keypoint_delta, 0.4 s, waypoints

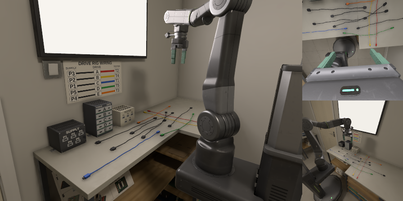R 156 20 986, -3 100 2, 59 0 81, 110. Base. Camera 459, 0 25 97, 100 -2 0

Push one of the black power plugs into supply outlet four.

R451571451506494582422495466 B500500500
